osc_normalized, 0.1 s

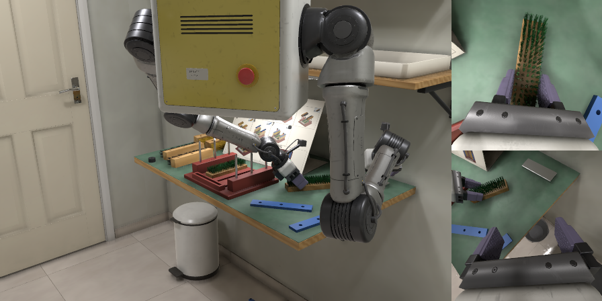R 397 -288 153, 72 26 -64, 35 -94 0, 94. L 532 -31 31, 34 -58 -74, -86 -50 0, 43. Base. Camera -930 -371 638, 87 37 -31, 38 -92 -3

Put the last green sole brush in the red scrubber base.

[0.000, 0.000, 0.000, 0.000, 0.000, 0.000, -1.00, 0.000, 0.000, 0.062, 0.000, 0.000, 0.000, 0.32, 0.000, 0.000, 0.000]
